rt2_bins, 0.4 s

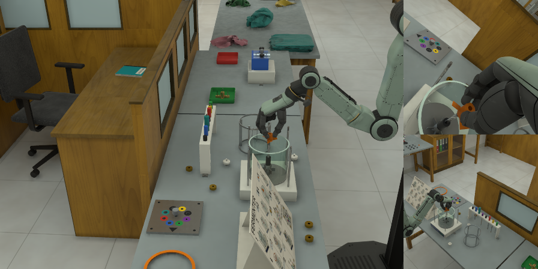R 529 -54 243, 4 -1 -100, 99 -16 4, 10, tips 19 42 148, 31 70 150, 7 72 150, -13 51 67. Base. Camera 888 1542 1151, -5 -87 -49, -100 7 -3

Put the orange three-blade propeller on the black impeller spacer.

0 129 129 121 128 128 128 255 128 128 128 128 128 128 128 128 128 128 128 128 128 128 128
